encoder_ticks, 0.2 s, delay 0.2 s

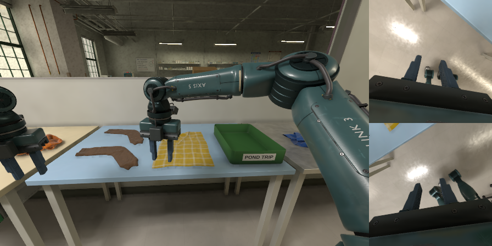R joints 131 23 -121 86 -52 83 -97, 483 -114 975, 1 1 -100, -54 -84 -1, 41. L joints 109 35 -96 67 102 -97 32, 575 244 960, 7 -2 -100, 0 -100 2, 41. Torso joints 249. Base. Head -23 20. Camera 115 -36 1219, 87 -37 -33, -39 -92 0
3538,2311,674,3026,1457,2987,940,41,3290,2443,953,2809,3204,948,2415,41,249,0,0,2048,1788,2270

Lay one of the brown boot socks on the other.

3494,2125,671,2907,1504,2934,1191,41,3253,2363,948,2509,3171,972,2193,41,250,0,0,2048,1788,2270
